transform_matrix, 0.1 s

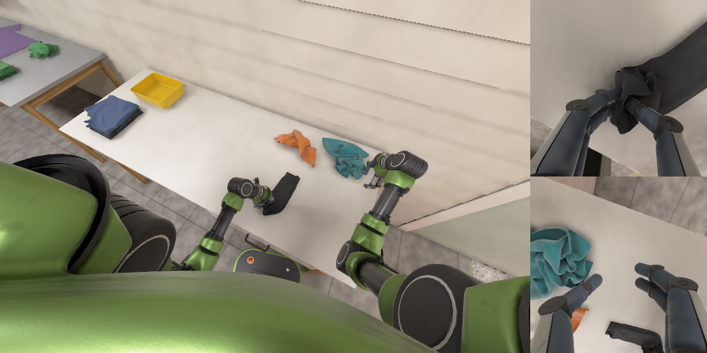R 560 -349 946, 0 0 -100, -99 -15 0, 45, tips 0 -32 145, 12 31 147, -12 31 147. L 379 91 834, 2 -4 -100, 40 -91 5, 2, tips 0 14 145, 12 -4 147, -12 -5 147. Base. Camera 96 14 1645, 47 11 -88, 22 -97 0
right matrix: 0.147 -0.989 -0.001 0.560 -0.989 -0.147 -0.003 -0.349 0.003 0.001 -1.000 0.946; gripper: 0.045; thumb: 0.000 -0.032 0.145; index: 0.012 0.031 0.147; middle: -0.012 0.031 0.147
left matrix: 0.915 0.404 0.022 0.379 0.404 -0.914 -0.044 0.091 0.002 0.049 -0.999 0.834; gripper: 0.002; thumb: 0.000 0.014 0.145; index: 0.012 -0.004 0.147; middle: -0.012 -0.005 0.147
base: 0.000 0.000 0.000

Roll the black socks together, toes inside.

right matrix: 0.147 -0.989 -0.001 0.560 -0.989 -0.147 -0.002 -0.349 0.002 0.001 -1.000 0.946; thumb: 0.000 -0.032 0.146; index: 0.012 0.030 0.147; middle: -0.012 0.030 0.147
left matrix: 0.900 0.434 -0.041 0.382 0.436 -0.897 0.078 0.087 -0.002 -0.088 -0.996 0.849; gripper: 0.000; thumb: 0.000 0.003 0.141; index: 0.012 0.004 0.143; middle: -0.012 0.005 0.143
